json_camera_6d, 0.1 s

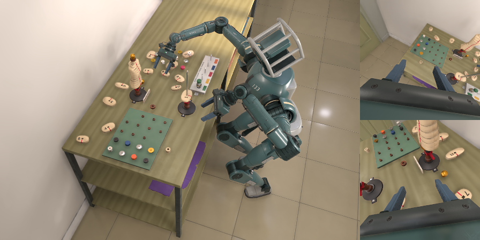R -119 -313 2126, -42 89 16, -81 -45 37, 76. L 108 -36 1548, -73 41 55, 3 -78 62, 70. Base. Camera 1585, 0 -62 -78
{"right": {"position": [-0.119, -0.313, 2.126], "rotation": [-0.403, -0.025, -0.915, -0.811, -0.454, 0.370], "gripper": 0.076}, "left": {"position": [0.108, -0.036, 1.548], "rotation": [-0.683, -0.473, -0.556, 0.035, -0.782, 0.623], "gripper": 0.070}, "base": [0.000, 0.000, 0.000]}

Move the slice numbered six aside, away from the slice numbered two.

{"right": {"position": [-0.119, -0.313, 2.126], "rotation": [-0.403, -0.025, -0.915, -0.811, -0.454, 0.370], "gripper": 0.076}, "left": {"position": [0.108, -0.036, 1.549], "rotation": [-0.684, -0.473, -0.555, 0.035, -0.782, 0.622], "gripper": 0.070}, "base": [0.009, 0.018, -0.088]}
